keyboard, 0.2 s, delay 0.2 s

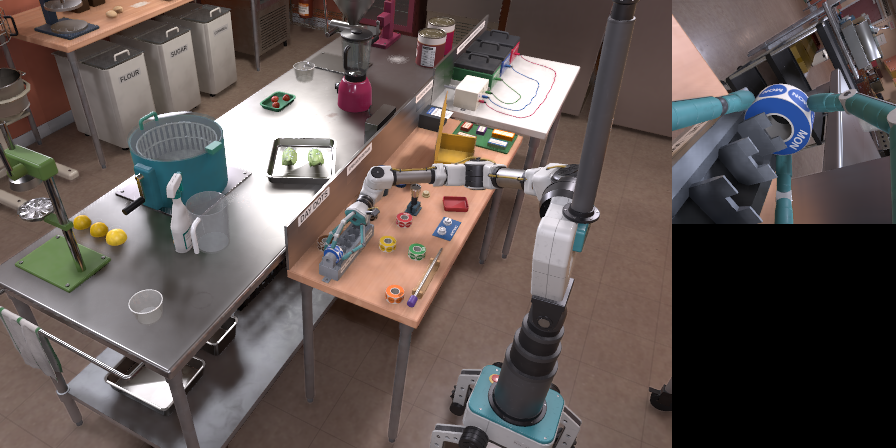R 8 1231 1391, -46 26 -85, -82 -48 30, 55, tips 0 -35 198, 25 15 199, -33 19 199. Base. Camera 1318, 1 63 78, 100 -1 0

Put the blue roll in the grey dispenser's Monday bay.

> z6 thumb 0 -3 0 index 2 1 0 middle -1 0 0
